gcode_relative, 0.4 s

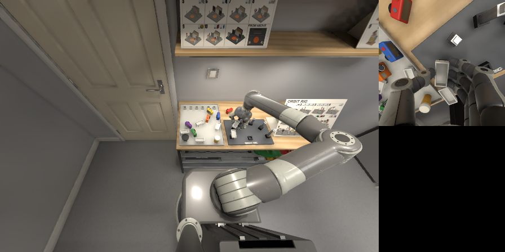R 556 -211 94, 4 3 -100, -60 -80 -5, 27, tips 0 -27 175, 30 24 178, 0 24 177, -30 23 178. Base. Camera 10 156 896, 55 -1 -84, -1 -100 0

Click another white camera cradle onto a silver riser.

G91 G1 X0.0 Y0.3 Z-0.5 A0.0 B0.0 C0.0 S40.1
M100 (thumb) 0.0 -8.4 0.2
M100 (index) 0.0 11.7 0.1
M100 (middle) 0.0 9.6 0.1
M100 (ring) 0.0 10.8 0.2
